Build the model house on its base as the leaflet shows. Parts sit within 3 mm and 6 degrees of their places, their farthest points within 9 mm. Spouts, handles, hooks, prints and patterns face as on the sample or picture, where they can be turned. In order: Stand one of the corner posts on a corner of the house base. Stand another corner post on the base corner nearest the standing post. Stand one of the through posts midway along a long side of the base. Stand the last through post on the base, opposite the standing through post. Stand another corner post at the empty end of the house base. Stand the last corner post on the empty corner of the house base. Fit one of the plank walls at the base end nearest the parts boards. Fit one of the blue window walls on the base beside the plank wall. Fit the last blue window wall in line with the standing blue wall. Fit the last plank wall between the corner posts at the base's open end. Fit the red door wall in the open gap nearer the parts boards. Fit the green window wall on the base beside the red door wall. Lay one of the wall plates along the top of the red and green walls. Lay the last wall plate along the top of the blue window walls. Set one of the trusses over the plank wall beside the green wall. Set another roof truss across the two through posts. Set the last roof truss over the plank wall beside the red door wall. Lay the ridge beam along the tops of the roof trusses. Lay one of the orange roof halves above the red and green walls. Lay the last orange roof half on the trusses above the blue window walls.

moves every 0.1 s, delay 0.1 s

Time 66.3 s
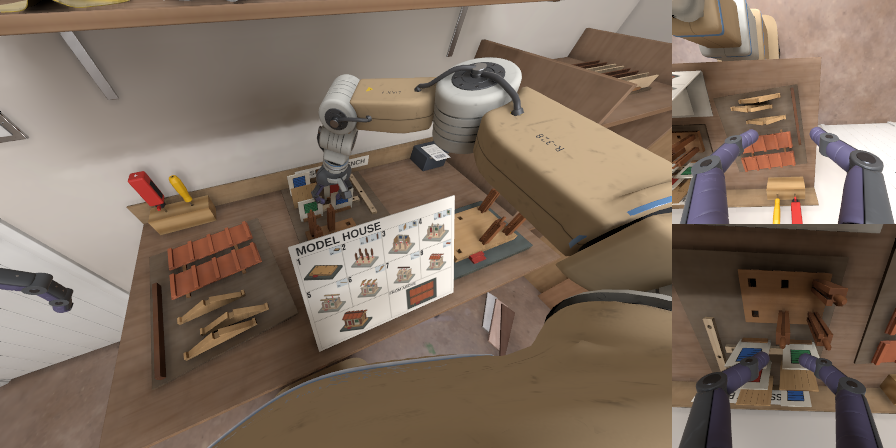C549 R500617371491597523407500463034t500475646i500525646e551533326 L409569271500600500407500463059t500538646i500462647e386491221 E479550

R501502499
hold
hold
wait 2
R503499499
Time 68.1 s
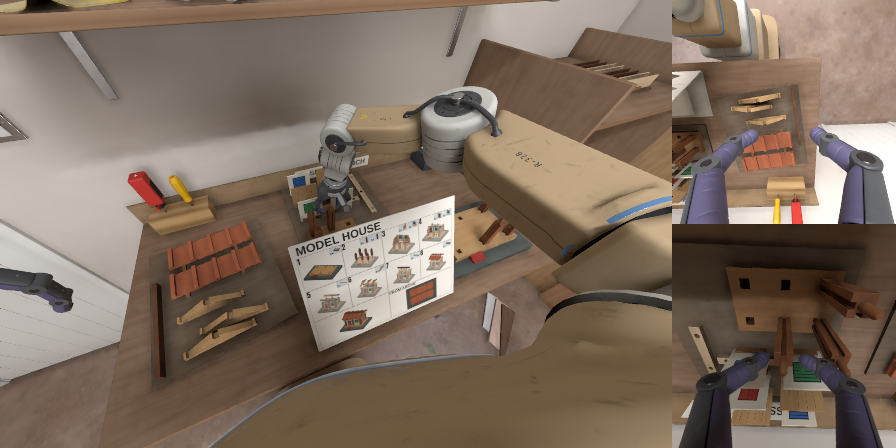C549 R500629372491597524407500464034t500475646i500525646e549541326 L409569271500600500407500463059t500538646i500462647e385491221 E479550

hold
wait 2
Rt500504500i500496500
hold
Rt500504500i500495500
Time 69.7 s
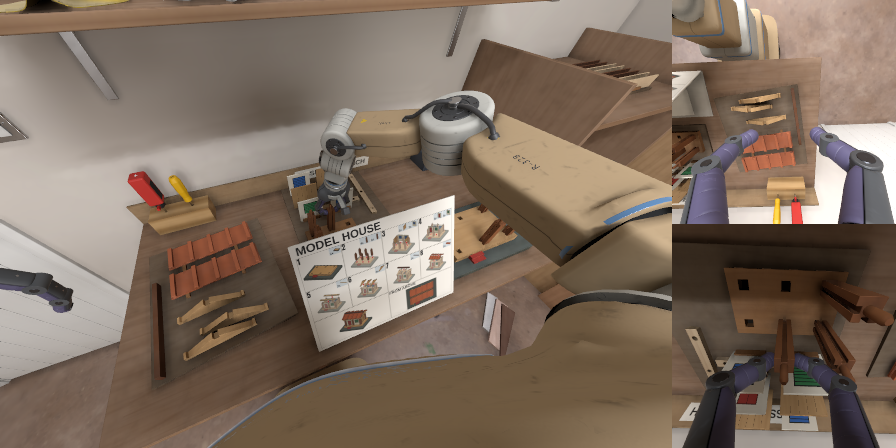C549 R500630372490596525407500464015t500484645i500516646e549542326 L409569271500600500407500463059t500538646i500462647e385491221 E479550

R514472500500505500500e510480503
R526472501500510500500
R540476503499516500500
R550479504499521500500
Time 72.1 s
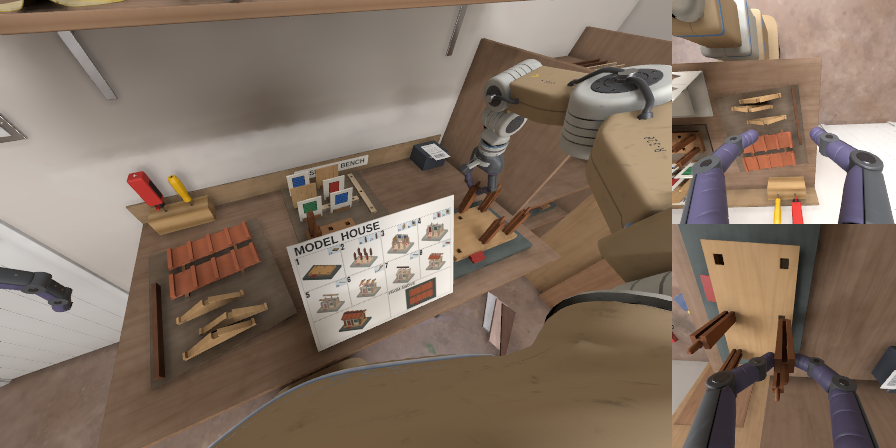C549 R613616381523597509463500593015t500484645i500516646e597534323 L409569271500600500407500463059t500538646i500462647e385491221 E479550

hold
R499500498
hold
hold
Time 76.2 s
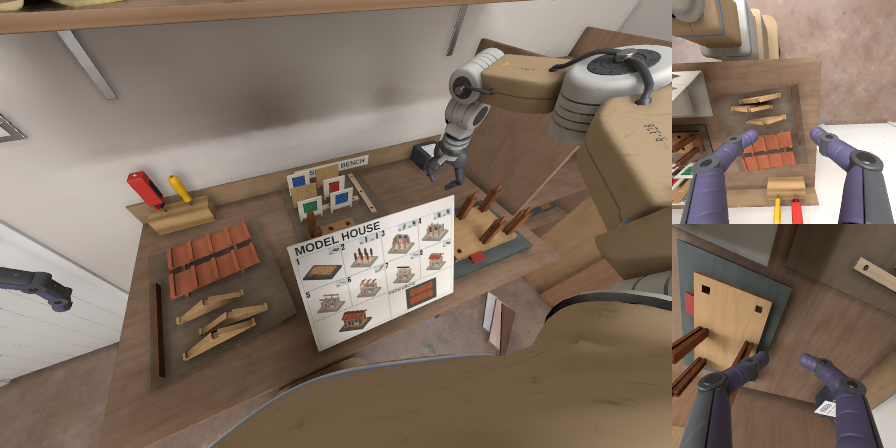C550 R582612384514598515432499574034t500475646i500525646e591529325 L409569271500600500407500463059t500538646i500462647e385490221 E479550

R450496489498482502500e481492504
R450496487498482502500e479490504
R452496484497482502500e480492503
R452496482497481502500
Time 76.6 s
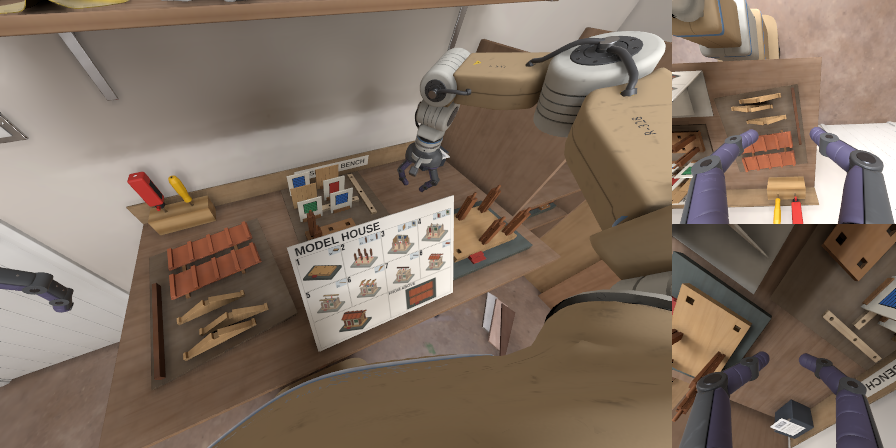C549 R561611380508599515415499553034t500475646i500525646e585527326 L409569271500600500407500463059t500538646i500462647e385491221 E479550

R453496481497481501500
R454496481497482501500
R454496480496482501500
R453497479496481501500
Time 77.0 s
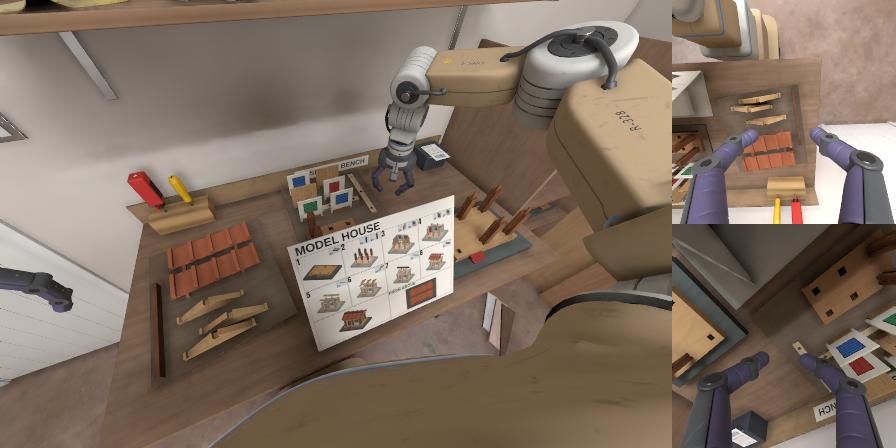C549 R541610372503599512404499528034t500475646i500525646e576525327 L409569271500600500407500463059t500538646i500462647e385491221 E479550

R453497479497482501500
R455499480497482501500
R455500480497482501500
R453501479497481500500e458501494
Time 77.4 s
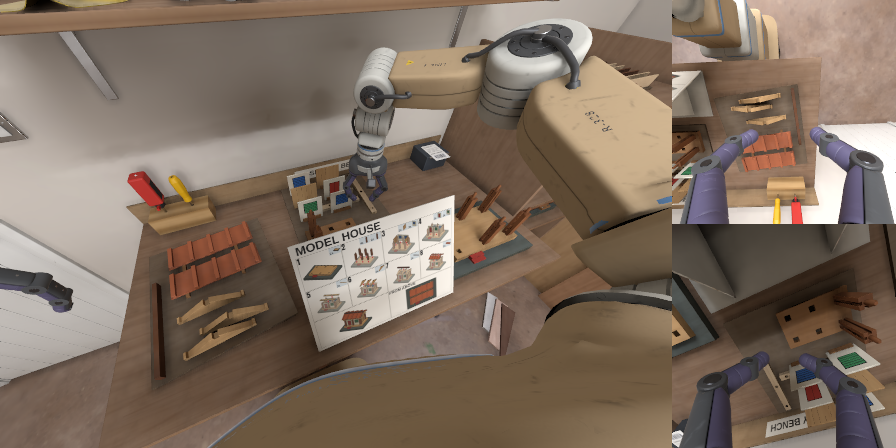C549 R521610364500600507400500501034t500475646i500525646e564524328 L409569271500600500407500463059t500538646i500462647e385491221 E479550

R454502480497482500500e453500490
R454505480497482499500
R456507480497482499500
R464508482498486500500
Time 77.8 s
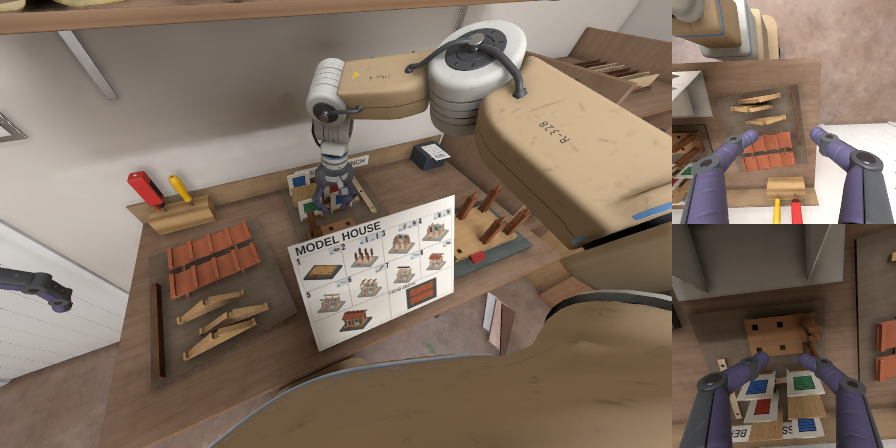C549 R501612356500600502403500475034t500475646i500525646e546525324 L409569271500600500407500463059t500538646i500462647e385491221 E479550

R471510485499491500500
R484512492500496500500
R495513496
R501509498
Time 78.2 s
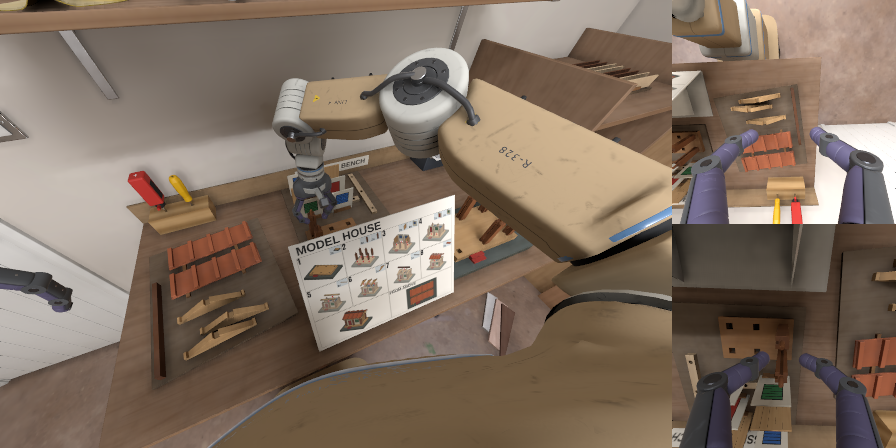C549 R491617351500600500407501463034t500475646i500525646e532529318 L410569271500600500407500463059t500538646i500462647e386491221 E479550

hold
R502499499
hold
R503500499
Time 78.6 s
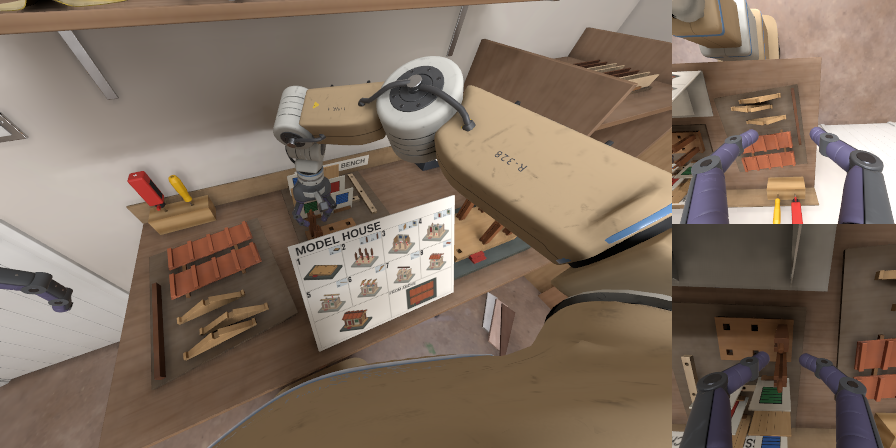C549 R490619351500600500407500464034t500475646i500525646e531531318 L409569271500600500407500463059t500538646i500462647e386491221 E479550

R504506498
R505514498500499501500
R505519499
R504521499
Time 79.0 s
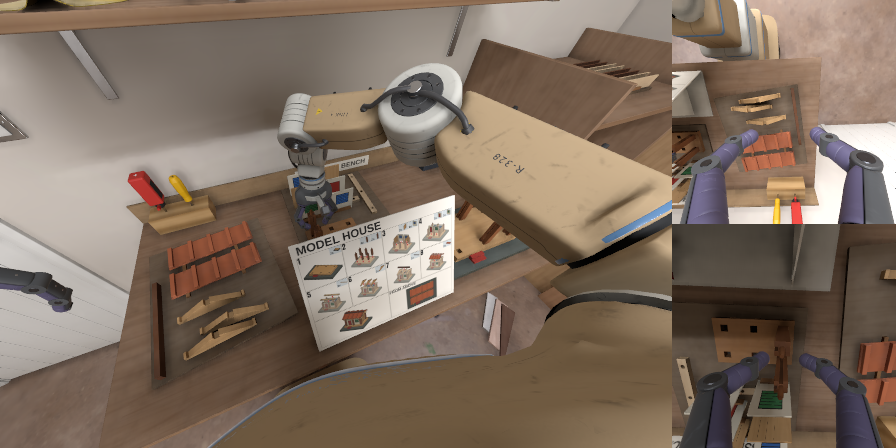C549 R491623351500600500407500463034t500475646i500525646e532533319 L409569271500600500407500463059t500538646i500462647e386491221 E479550

R502517498500499500500
R502513498
R502506498500500500500
R502501499
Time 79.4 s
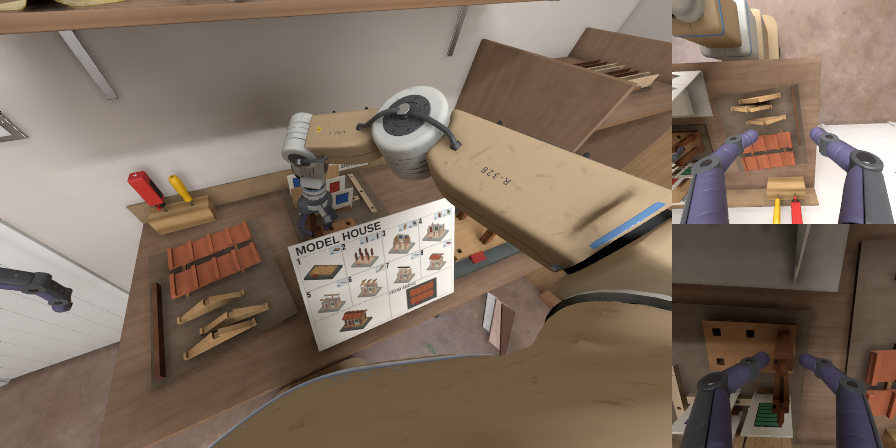C549 R491630351500600500408500462034t500475646i500525646e531539318 L409569271500600500407500463059t500538646i500462647e386491221 E479550

hold
hold
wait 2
R504499498
R505499499
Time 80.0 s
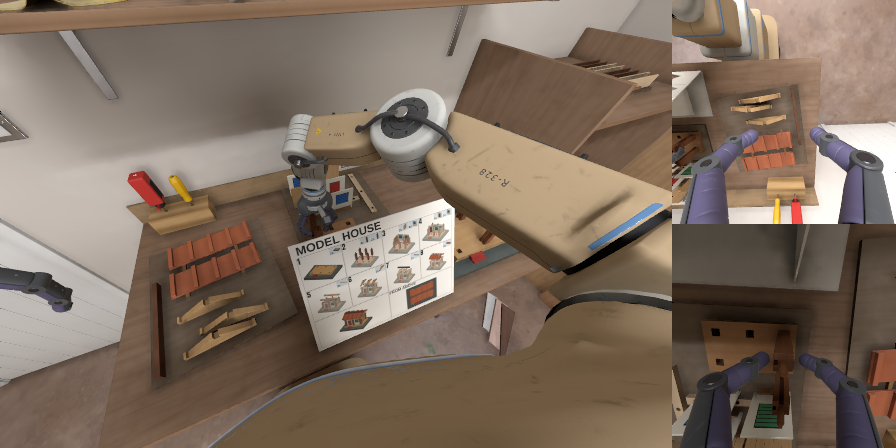C549 R491630351500600500407500462034t500475646i500525646e531539318 L409569271500600500407500463059t500538646i500462647e386491221 E479550

R505499499
hold
hold
Rt500503500i500497500
Rt500504500i500496500
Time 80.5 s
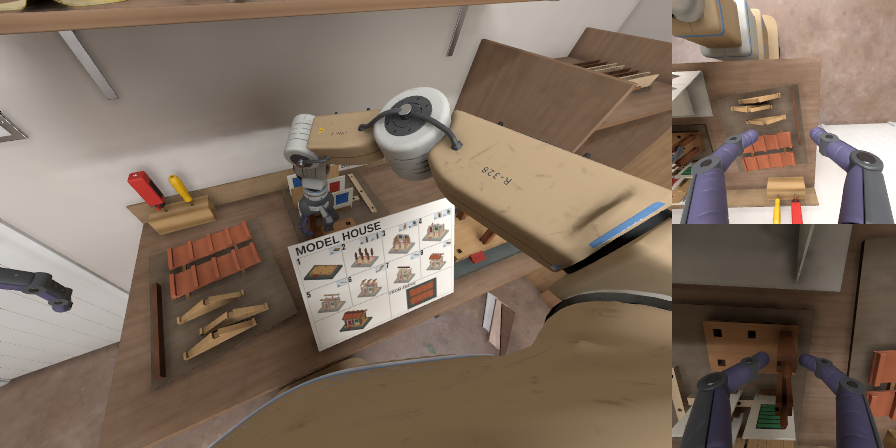C549 R492630351500600500407500462034t500475646i500525646e532539319 L409569271500600500407500463059t500538646i500462647e386491221 E479550

Rt500504500
Rt500504500i500496500
Rt500504500i500496500
Rt500504500i500496500
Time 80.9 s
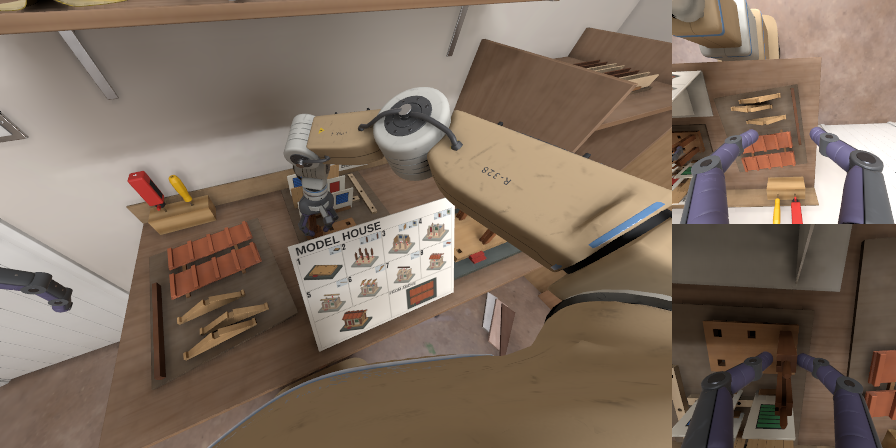C549 R492630351500600500407500462025t500480646i500521646e532539318 L409569271500600500407500463059t500538646i500462647e386491221 E479550

Rt500504500i500496500
Rt500504500i500499500
Rt500507497i500488496
Rt500517492i500473487
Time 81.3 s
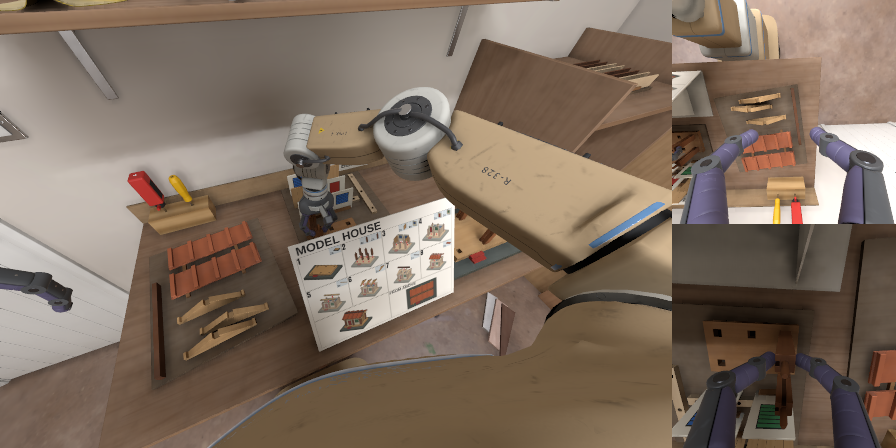C549 R492630351500600500407500462019t500483646i500519647e532539319 L409569271500600500407500463059t500538646i500462647e386491221 E479550

R502498499t500526486i500461477
R502491498
R503481498t500526486i500462478
R507473500
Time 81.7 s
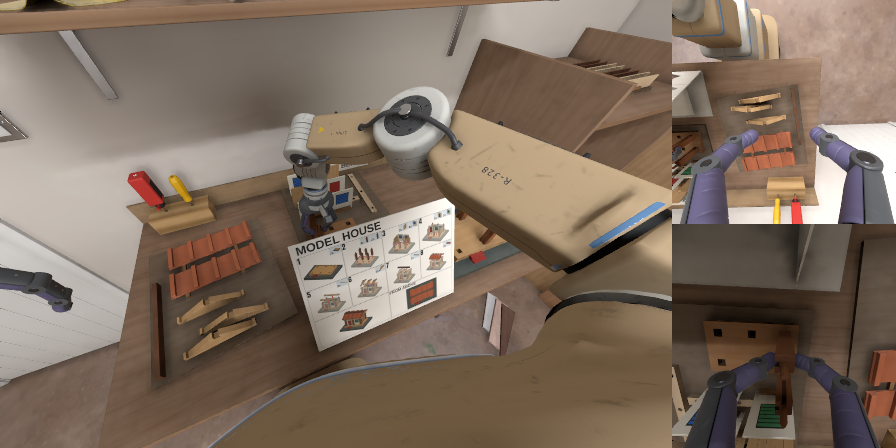C549 R492629351500600500407500462015t500485645i500517645e532538319 L409569271500600500407500463059t500538646i500462647e386491221 E479550

R513469503
R526469509
R538472514
R548476518
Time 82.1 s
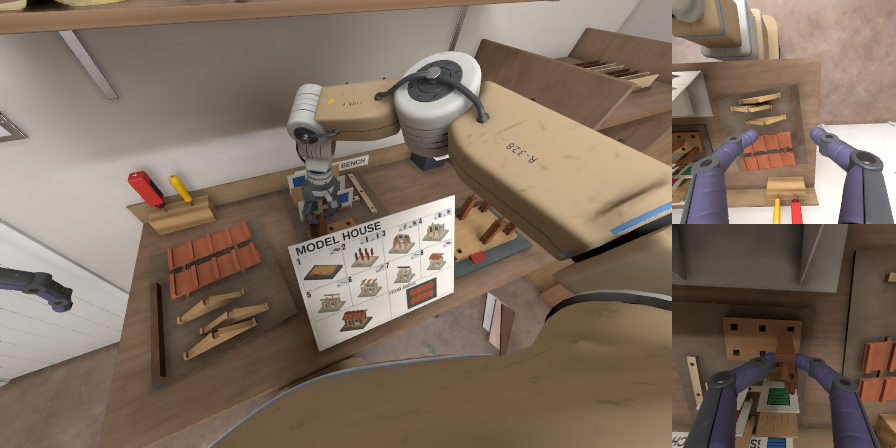C549 R497618354500600500407500462015t500485645i500517645e539530322 L410569271500600500407501463059t500538646i500462647e386491221 E479550

R550482519
R552486518e535489507
R552489516e533488504
R554491514
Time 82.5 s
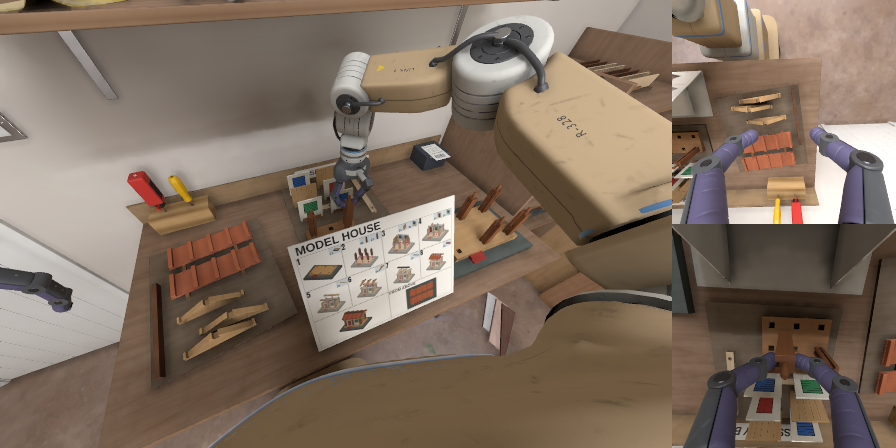C549 R517610362499600500407499462015t500485645i500517645e555523326 L409569271500600500407500463059t500538646i500462647e385491221 E479550

R553493512
R555493511
R556495509
R555496507
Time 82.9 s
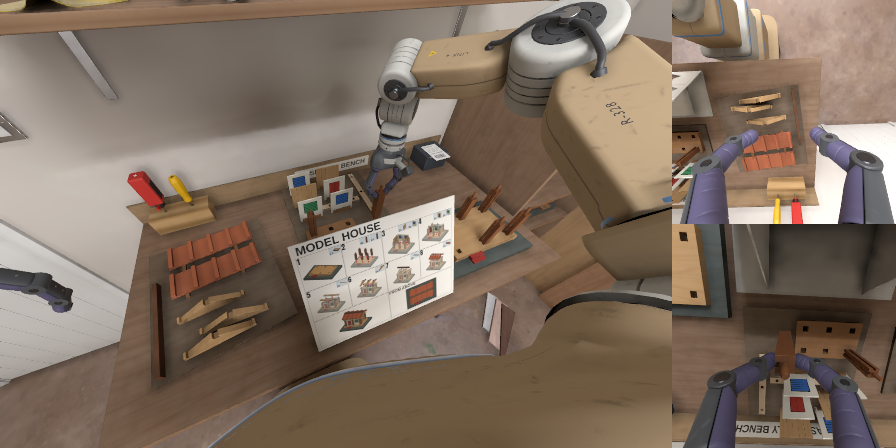C549 R539607368499600500407499462015t500485645i500517645e572520327 L409569271500600500407500463059t500538646i500462647e385491221 E479550

R555497506500501499500
R555497504
R554497503
R556499501
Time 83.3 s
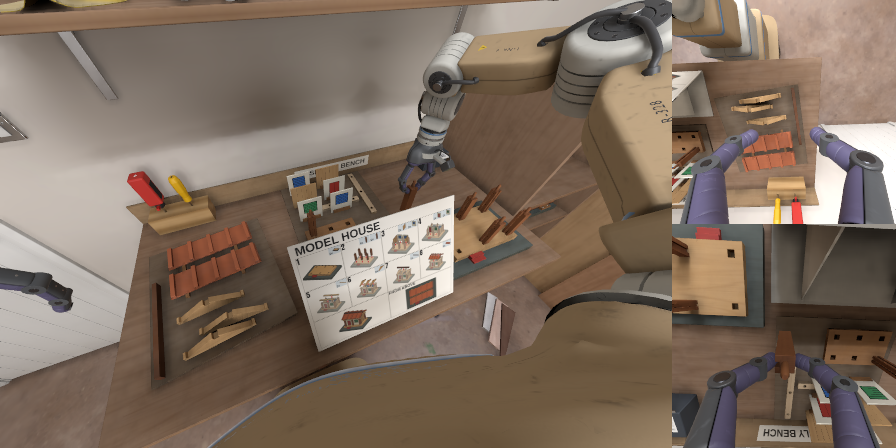C549 R562606371500600500407500463015t500485645i500517645e586519325 L409569271500600500407500463059t500538646i500462647e385491221 E479550

R555500499
R553501495
R552502490
R545505480
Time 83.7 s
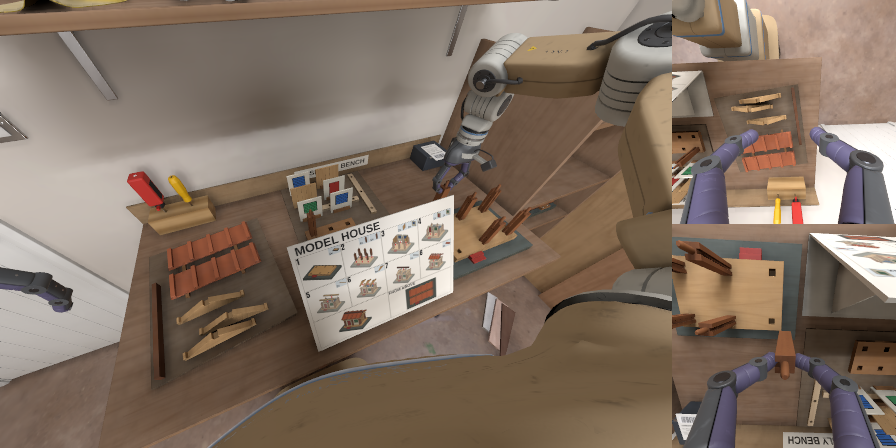C549 R586607371500600500407500463015t500485645i500517645e598520321 L409569271500600500407500463059t500538646i500462647e385491221 E479550

R537509470
R523511461
R510513455
R502513457
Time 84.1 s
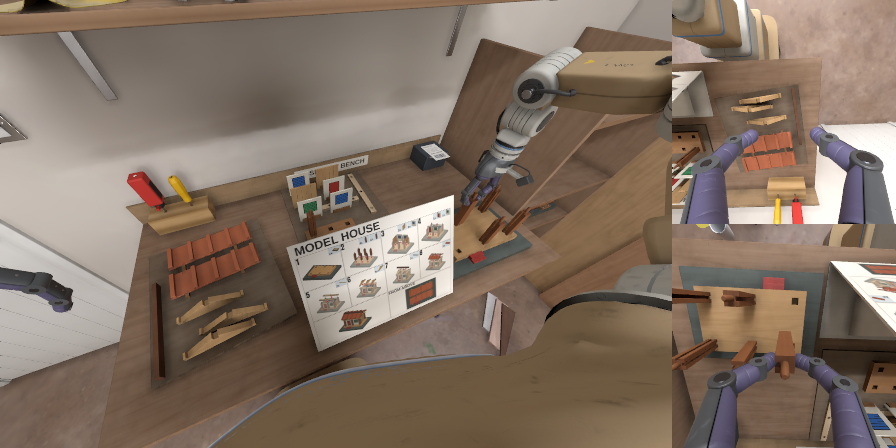C549 R601611360500600500407500463015t500485645i500517645e615523311 L409569271500600500407500463059t500538646i500462647e385491221 E479550

R499511464499500500500
R499512477
R500514491
R500510497
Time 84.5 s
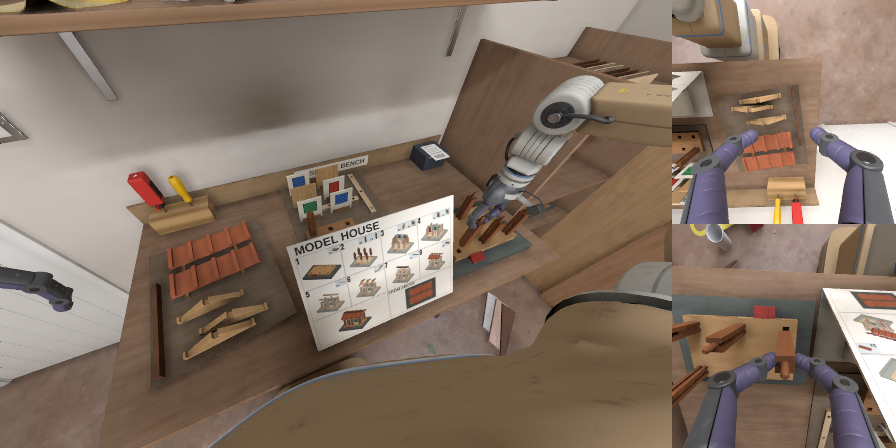C549 R602617346500600500407500463015t500485645i500517645e625529303 L409569271500600500407500463059t500538646i500462647e385491222 E479550

hold
hold
R499498498
hold
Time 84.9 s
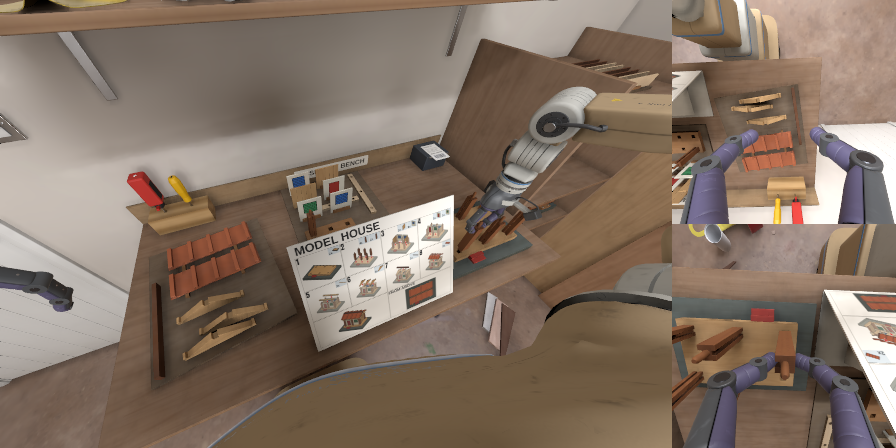C549 R602620346500600499407500463015t500485645i500517645e625530302 L409569271500600500407500463059t500538646i500462647e385491222 E479550

R499501499501501500500
R498504499e499506502
R498506498501501500500
R499506498
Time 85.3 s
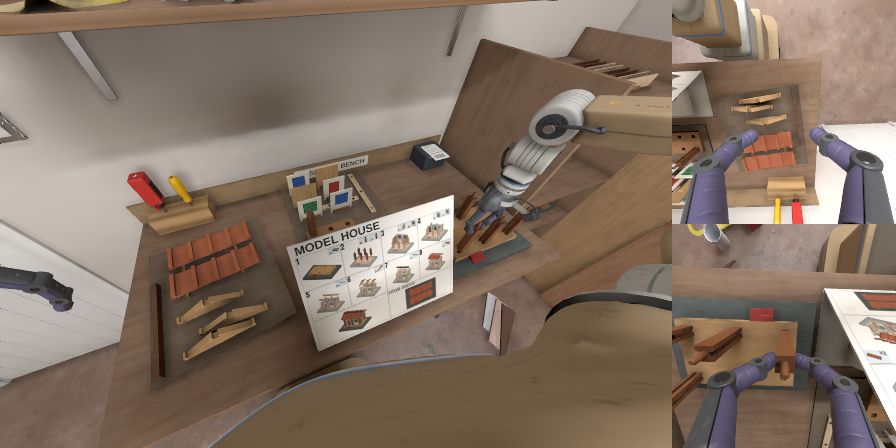C549 R601621346500600500407500464015t500485645i500517645e625531303 L409569271500600500407500463059t500538646i500462647e385491222 E479550

R499506499
R499507498
R500508498
R501508498
